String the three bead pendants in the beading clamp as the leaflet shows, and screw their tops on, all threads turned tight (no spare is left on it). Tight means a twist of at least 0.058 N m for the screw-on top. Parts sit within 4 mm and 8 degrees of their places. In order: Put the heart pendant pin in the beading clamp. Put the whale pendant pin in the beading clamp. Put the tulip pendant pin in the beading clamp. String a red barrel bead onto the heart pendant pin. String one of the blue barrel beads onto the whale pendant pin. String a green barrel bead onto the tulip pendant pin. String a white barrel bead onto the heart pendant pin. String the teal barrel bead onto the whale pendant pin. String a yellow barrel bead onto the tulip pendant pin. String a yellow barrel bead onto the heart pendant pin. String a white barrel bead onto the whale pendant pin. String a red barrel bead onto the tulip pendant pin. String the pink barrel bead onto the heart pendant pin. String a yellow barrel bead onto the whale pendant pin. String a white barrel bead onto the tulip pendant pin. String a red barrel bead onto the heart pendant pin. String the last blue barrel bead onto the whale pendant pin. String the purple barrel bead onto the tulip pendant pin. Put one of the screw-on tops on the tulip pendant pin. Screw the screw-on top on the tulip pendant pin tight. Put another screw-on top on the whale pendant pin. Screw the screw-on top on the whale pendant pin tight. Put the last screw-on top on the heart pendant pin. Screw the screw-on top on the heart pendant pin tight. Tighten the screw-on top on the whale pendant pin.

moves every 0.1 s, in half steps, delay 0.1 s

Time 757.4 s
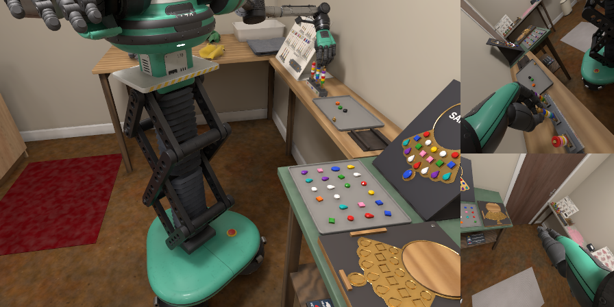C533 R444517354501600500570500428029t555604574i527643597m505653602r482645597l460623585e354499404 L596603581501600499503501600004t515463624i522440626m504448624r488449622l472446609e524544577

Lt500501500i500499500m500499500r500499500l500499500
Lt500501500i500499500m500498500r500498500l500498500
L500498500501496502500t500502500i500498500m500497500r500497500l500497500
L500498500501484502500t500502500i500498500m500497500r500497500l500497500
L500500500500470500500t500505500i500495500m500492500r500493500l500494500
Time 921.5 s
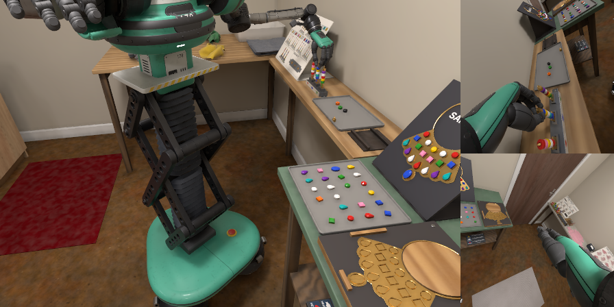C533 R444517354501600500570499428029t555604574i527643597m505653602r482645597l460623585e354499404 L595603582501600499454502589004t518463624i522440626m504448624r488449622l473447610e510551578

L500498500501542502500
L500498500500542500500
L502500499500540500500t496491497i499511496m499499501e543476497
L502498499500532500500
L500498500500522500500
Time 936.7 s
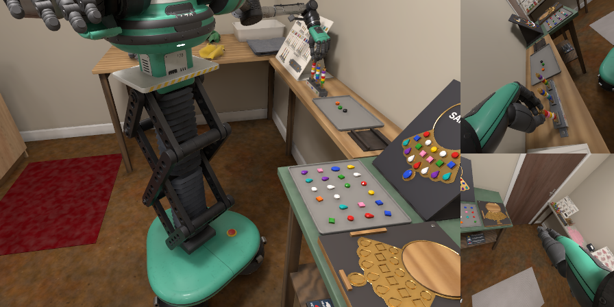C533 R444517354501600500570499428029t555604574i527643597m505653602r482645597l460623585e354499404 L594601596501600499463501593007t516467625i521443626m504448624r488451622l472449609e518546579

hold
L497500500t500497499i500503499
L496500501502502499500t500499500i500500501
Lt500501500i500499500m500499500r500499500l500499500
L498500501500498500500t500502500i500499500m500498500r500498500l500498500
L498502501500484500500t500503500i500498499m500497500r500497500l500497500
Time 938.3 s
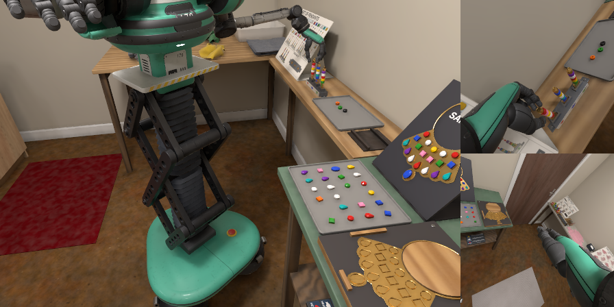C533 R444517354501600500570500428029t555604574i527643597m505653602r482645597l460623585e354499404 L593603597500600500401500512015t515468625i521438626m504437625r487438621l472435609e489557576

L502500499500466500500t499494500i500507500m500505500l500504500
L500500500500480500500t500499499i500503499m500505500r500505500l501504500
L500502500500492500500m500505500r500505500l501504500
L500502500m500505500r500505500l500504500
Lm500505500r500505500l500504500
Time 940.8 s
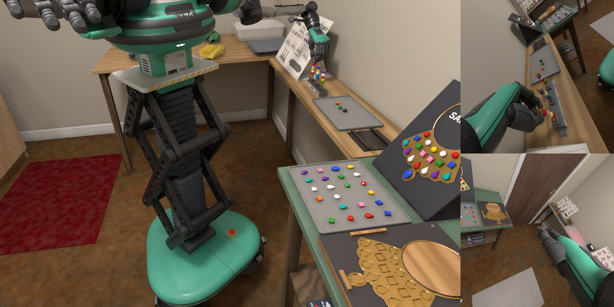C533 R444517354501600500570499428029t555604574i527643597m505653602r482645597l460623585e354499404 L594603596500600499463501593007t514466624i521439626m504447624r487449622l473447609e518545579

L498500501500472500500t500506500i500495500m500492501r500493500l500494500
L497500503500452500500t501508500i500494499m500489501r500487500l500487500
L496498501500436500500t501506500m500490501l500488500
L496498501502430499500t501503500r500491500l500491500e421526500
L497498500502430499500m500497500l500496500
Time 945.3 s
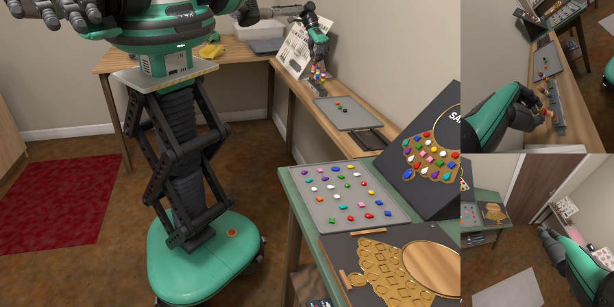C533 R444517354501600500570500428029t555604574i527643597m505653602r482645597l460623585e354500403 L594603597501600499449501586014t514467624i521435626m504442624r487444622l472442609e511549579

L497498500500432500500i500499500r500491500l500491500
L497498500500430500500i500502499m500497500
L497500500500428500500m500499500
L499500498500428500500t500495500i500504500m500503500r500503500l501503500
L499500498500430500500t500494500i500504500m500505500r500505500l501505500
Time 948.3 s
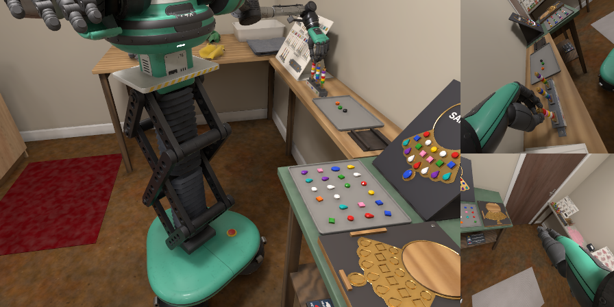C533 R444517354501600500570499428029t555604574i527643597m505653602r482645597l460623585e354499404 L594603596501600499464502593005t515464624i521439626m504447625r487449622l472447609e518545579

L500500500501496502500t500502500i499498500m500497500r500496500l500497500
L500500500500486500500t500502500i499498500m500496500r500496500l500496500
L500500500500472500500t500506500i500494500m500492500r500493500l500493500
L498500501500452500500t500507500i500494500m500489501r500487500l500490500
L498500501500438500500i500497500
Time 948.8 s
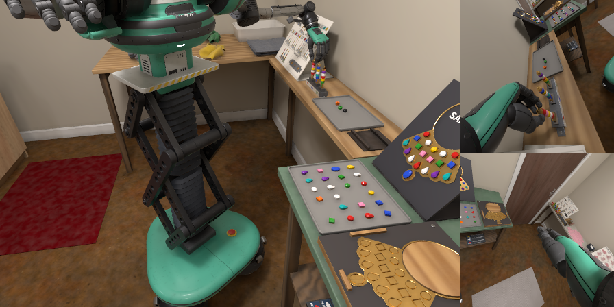C533 R444517354501600500570500428029t555604574i527643597m505653602r482645597l460623585e354499404 L594603596500600499450501586016t515468624i521435626m504441625r487442622l472441609e511549579

L498498501500430500500l500492500e425524499
L497498500500430500500i500501500
L497500500500430500500
L500500500500428500500t500496500i501504500m500504500r500503500l500503500
L499500498500430500500t500495500i500506500m500506500r500505500l500505500e453524483
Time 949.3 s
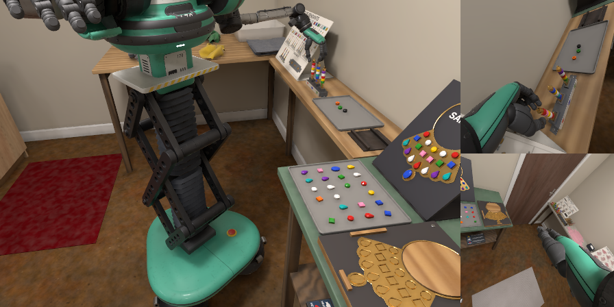C533 R444517354501600500570500428029t555604574i527643597m505653602r482645597l460623585e354499404 L593603597500600499407500538024t515473624i521433626m504434626r487433622l472431609e493554578

L499500498502434499500t500495500i500507500r500505500e465534475
L500498497502446499500t500496500i500507499m500506499r500505500l500505500
L500498497500464500500t500496500i500507499m500506499r500505500l500505500
L500500500500480500500t500496500i500506500m500505500r500505500
L500502500500492500500t500501500i500501500m500504500r500506500l500505500
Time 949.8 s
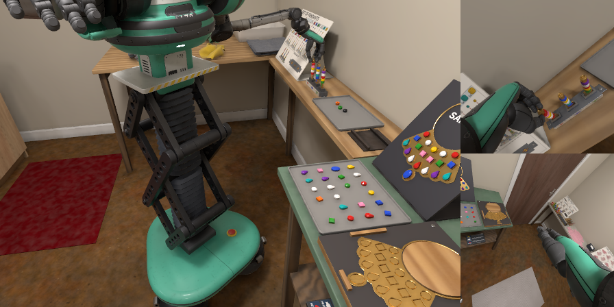C533 R444517354501600500570499428029t555604574i527643597m505653602r482645597l460623585e354500403 L593603597500600500400500490010t514467625i521442626m504443625r487441622l472439609e488559574

Li500500499m500504500r500506500l500504500
Lt501498499i500502499r500506500l500505500
Lt501492498i500506499m500500499r500506500l500506500
Lt502488497i500508498m500500499
L500500500500502500500t502486496i499509497m500500499
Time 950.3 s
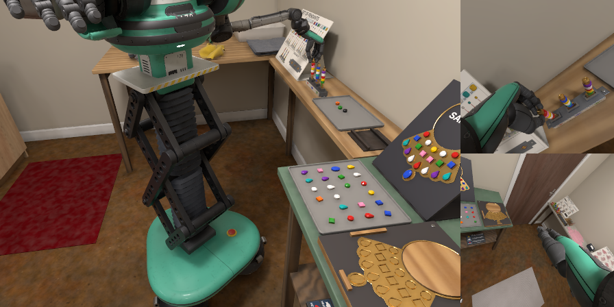C533 R444517354501600500570499428029t555604574i527643597m505653602r482645597l460623585e354500403 L593603597500600500401500488007t514467624i521442626m504447624r487449622l472447609e487560574

L501500502500514500500i499510497
L503498503498528501500
L504500502498546501500t502489497
L503500500500562500500i499511496
L503500500499570498500
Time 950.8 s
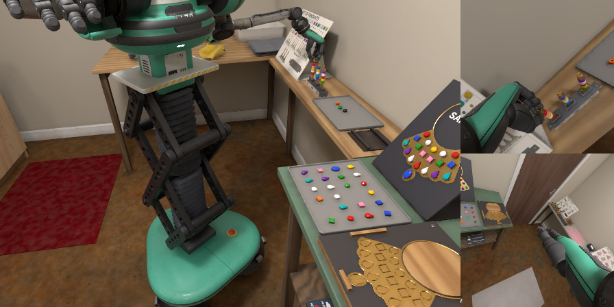C533 R444517354501600500570499428029t555604574i527643597m505653602r482645597l460623585e354500403 L594603597500600499401500515005t514465624i522442627m504447624r487451622l472449609e492556577

L504500499499572498500
L504500499500572500500
L504500499500570500500
L502500499500570500500
L500498497500568500500
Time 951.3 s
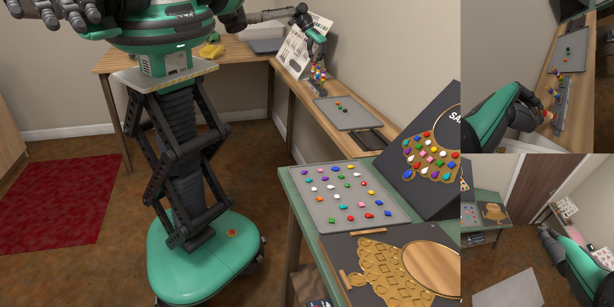C533 R444517354501600500570499428029t555604574i527643597m505653602r482645597l460623585e354500403 L594603596501600499432501573005t514465624i521442626m504447624r487451622l472449609e509550579

L500498497500556500500
L502500499500538500500t502492498i499508497
L500500500500520500500t501497499i500503499
Lt500501500i500499500m500499500r500499500l500499500
Lt500501500i500499500m500498500r500498500l500498500
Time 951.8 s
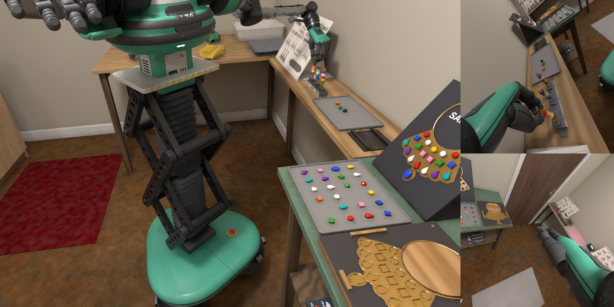C533 R444517354501600500570499428029t555604574i527643597m505653602r482645597l460623585e354500403 L594603596501600498464502593006t514466624i522442626m504447624r487451622l472448609e519546578

L500500500501496502500t500502500i500498500m500497500r500497500l500497500
L500500500501486502500t500502500i500498500m500497500r500497500l500497500
L498500501500472500500t500506500i500494500m500493501r500493500l500494500
L498500504502452499500t501507500i500492499m500490501r500487500l500489500
L495500504502438499500i500494499m500491501r501489500
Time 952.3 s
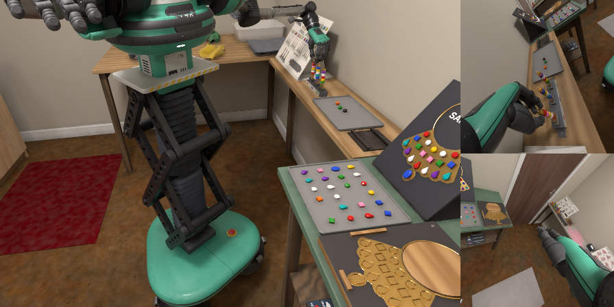C533 R444517354501600500570500428029t555604574i527643597m505653602r482645597l460623585e354500403 L594603596500600499450501586017t514470624i522437626m504441624r487445622l472443609e512549579

L494498502500430500500t501502500r500491500l500492500
L496498501500428500500i499500500r500495500l500494500e428520496
L497498500500430500500m500499500
L497500500500430500500t500495500i500503500m500502500r500504500l500503500
L497502500499430498500t500494500i500506500m500505500
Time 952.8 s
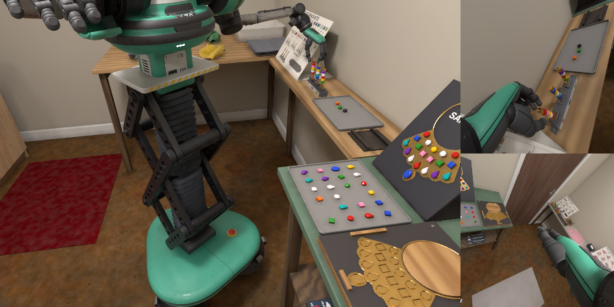C533 R444517354501600500570500428029t555604574i527643597m505653602r482645597l460623585e354499404 L593603597500600500408500538026t515474624i521433626m504434625r487433622l472431609e493555578

L499500498499432498500t500494500i500506500r500506500l501505500
L499498498500446500500t500495500i500506500m500505500r500506500l501505500
L499500498500464500500t500496500i500506500m500505500r500506500l500505500
L500500500500480500500t500496500i500506500m500505500r500506500l500505500
Lt501500500i500501499m500505500r500506500l500505500
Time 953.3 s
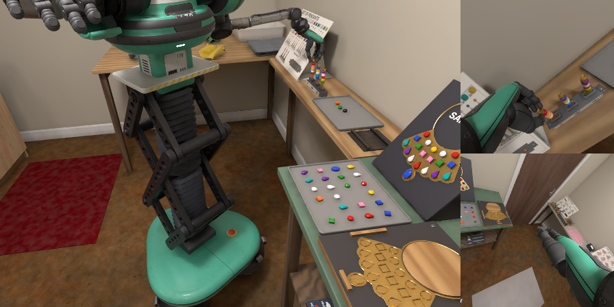C533 R444517354501600500570500428029t555604574i527643597m505653602r482645597l460623585e354499404 L593603597500600499401500490011t515467625i521441626m504441625r487443622l472440609e487558575

Lm500505500r500506500l500505500
Lt500500499i500500499m500505500l500505500
Lt500497499i500501500m501500500r500501500
Lt500493498i500504499m500499499
L502500499500502500500t501489497i499506498m500500499
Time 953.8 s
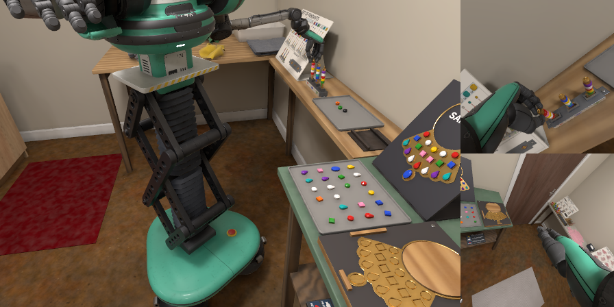C533 R444517354501600500570499428029t555604574i527643597m505653602r482645597l460623585e354499404 L593603597500600499401500488008t515467624i521441626m504447625r487449622l472447609e487558575

L502500499500512500500t501488497i499508498
L502500499500528500500
L501500502501548502500i500509497
L501500502500562500500i500510497m500501500r500501500
L503500500500568500500
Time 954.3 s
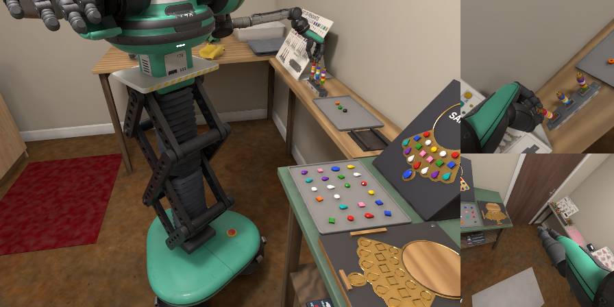C533 R444517354501600500570499428029t555604574i527643597m505653602r482645597l460623585e354499404 L593603597500600500401500516005t514463624i521440626m504447624r487448622l472447609e491555578

L504500499500570500500
L504500499500572500500
L503500500500572500500
L502500499500572500500
L502500499500568500500t504491498
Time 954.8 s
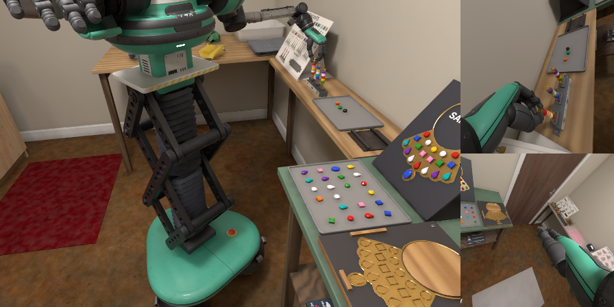C533 R444517354501600500570499428029t555604574i527643597m505653602r482645597l460623585e354499404 L594603596501600500432501573004t514463624i522441626m504448624r487449622l472447609e508549580

L502500499500554500500
L502500499500538500500t503493498i499507498
L500500500500520500500t500497499i500503499
L500500500t499500500i500499500m500499500r500499500l500499500
Lt499501500i500499500m500498500r500498500l500498500
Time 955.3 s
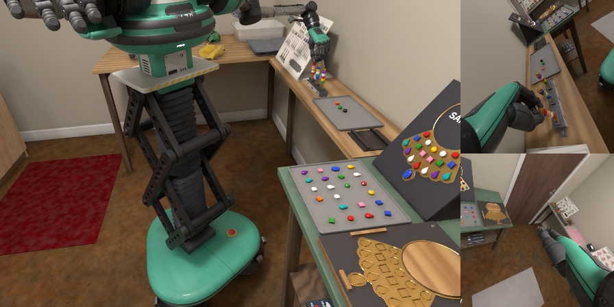C533 R444517354501600500570499428029t555604574i527643597m505653602r482645597l460623585e354499404 L594602596501600499464502593005t515464624i522440626m504448624r487449622l472447609e518545579

L500500500501498502500t499502500i500498500m500497500r500497500l500497500
L498500501501486502500t500502499i500498499m500497500r500497500l500497500
L498500501500470500500t500506499i500495499m500492500r500493500l500494500
L497500503500452500500t501508500i500494500m500489501r500487500l500490500
L497500503500438500500m500490501r500491499
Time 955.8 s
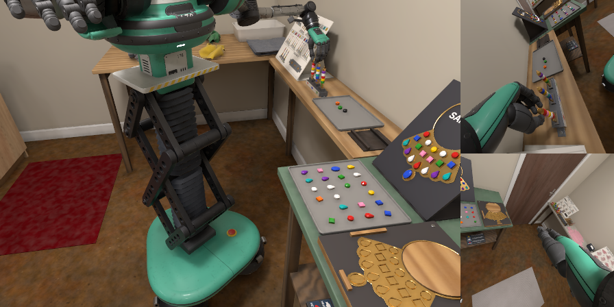C533 R444517354501600500570500428029t555604574i527643597m505653602r482645597l460623585e354499404 L594603596500600499449501586015t514469624i522436625m504442624r487443622l472441609e511548579

L496500501500430500500t501503501i499498500r500492500l500491500e423524500
L497500500500430500500r500496500
L497498500500430500500m500499500
L497498500502430499500t500495500i500504500m500503500r500503500l500503500
L497500497500430497500t500493500i500506500m500505500r500505500l500505500e453532477
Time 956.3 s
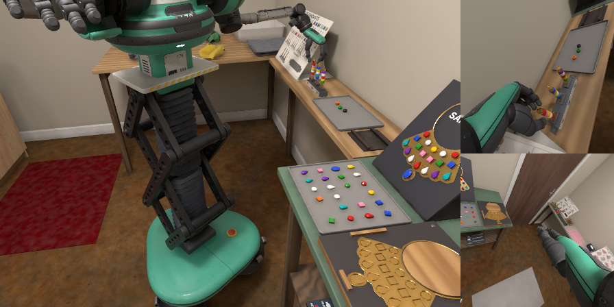C533 R444517354501600500570500428029t555604574i527643597m505653602r482645597l460623585e354500403 L593603597499600500407499538025t515473625i521433626m504434625r487433622l472431609e493554578

L499500498499432498500r500505500l500505500
L502500499500446500500t500494500i500506500m500505500r500506500l500505500
L500500497500464500500t500495500i500506500m500505500r500506500l500505500
L500500500500480500500t500495500i500506500m500505500r500506500l500505500
Lt500500499i500501499m500505500r500506500l500505500
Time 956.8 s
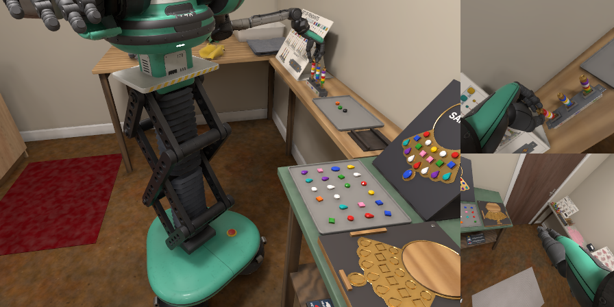C533 R444517354501600500570500428029t555604574i527643597m505653602r482645597l460623585e354499404 L593603597500600500401500490010t514466625i521440626m504441625r487442622l472439609e487559574

Lm500505500r500506500l500505500
L500502500500500500500m500505500l501505500
Lt501496499i500503499m500500499
Lt501492498i500505499m500499499
L499498498500502500500t502488497i500507498m500500499l500501500
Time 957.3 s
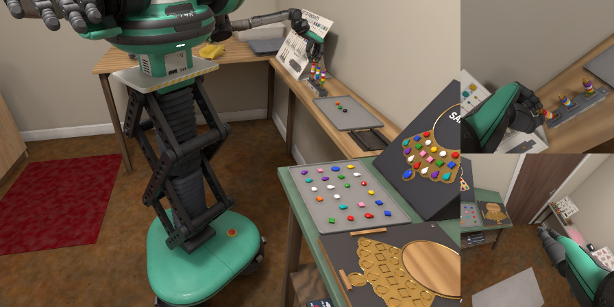C533 R444517354501600500570499428029t555604574i527643597m505653602r482645597l460623585e354499404 L593603597500600500401500488007t514466624i521440625m504447625r487449622l473446609e487559574

L500498500500512500500t502488497i499508498
L501500502500528500500
L503500500500548500500i499509497
L503500500500562500500t501491497i500510497e532488512
L503500500500568500500
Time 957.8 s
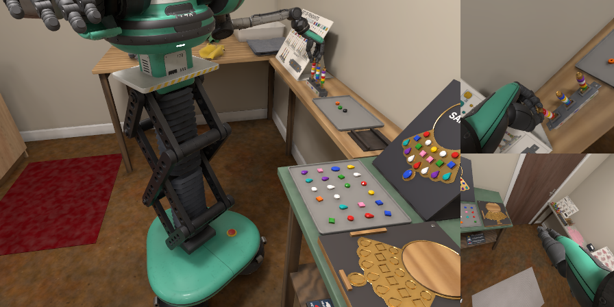C533 R444517354501600500570499428029t555604574i527643597m505653602r482645597l460623585e354499404 L593603597500600500401500515005t515463624i521440626m504447624r487449622l473447609e491556577

L503500500500572500500
L503500500500572500500
L503500500500570500500
L502500499500570500500
L502500499500568500500
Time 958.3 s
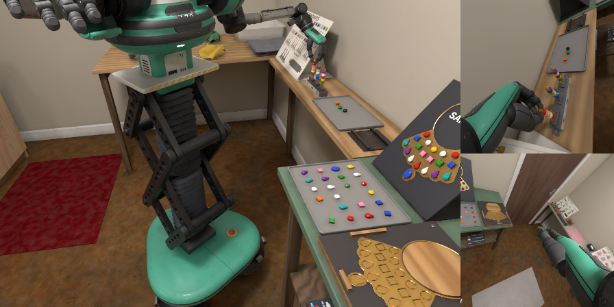C533 R444517354501600500570499428029t555604574i527643597m505653602r482645597l460623585e354500404 L594603596501600500432501573004t514463624i522440626m504447624r487449622l473447609e508551579

L502500499500556500500
L502498499500538500500t502493498i499507498
L500500500501520502500t501498499i500503499
L500500500501508502500t500501500i500499500m500499500r500499500l500499500
Lt500501500i500499500m500498500r500498500l500498500
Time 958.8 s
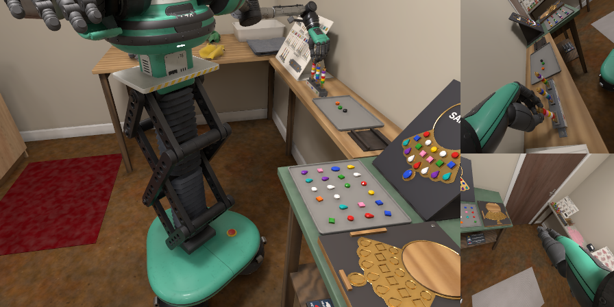C533 R444517354501600500570499428029t555604574i527643597m505653602r482645597l460623585e354499404 L594603596501600499463501593005t514464624i522440626m504447624r487449622l473447609e518546579

L498500501500496500500t500501500i500498500m500497500r500497500l500497500
L498500501500484500500t500502500i500498500m500497500r500497500l500497500
L498500501500470500500t500506500i500495500m500492501r500493500l500494500
L498500501500452500500t501508500i499494499m500489501r500491499l499489500
L498500501500438500500i499496499l499489500
